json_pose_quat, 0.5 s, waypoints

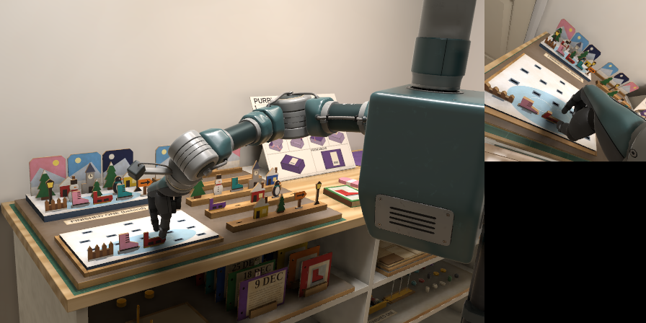R 543 54 866, 5 -2 -100, 90 -43 5, 7, tips 15 30 124, 15 62 125, 7 43 67, -10 42 60, -22 40 54. Base. Camera -88 752 1280, 51 -82 -27, -84 -54 6
{"arm": {"position": [0.543, 0.054, 0.866], "rotation": [0.021, 0.847, 0.532, 0.018], "gripper": 0.007, "thumb": [0.015, 0.030, 0.124], "index": [0.015, 0.062, 0.125], "middle": [0.007, 0.043, 0.067], "ring": [-0.010, 0.042, 0.060], "little": [-0.022, 0.040, 0.054]}, "base": [0.000, 0.000, 0.000]}

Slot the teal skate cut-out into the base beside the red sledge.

{"arm": {"position": [0.571, -0.129, 0.909], "rotation": [0.022, 0.838, 0.545, -0.005], "thumb": [0.015, 0.031, 0.124], "index": [0.015, 0.063, 0.125], "middle": [0.007, 0.043, 0.073], "ring": [-0.010, 0.040, 0.065], "little": [-0.021, 0.040, 0.058]}}
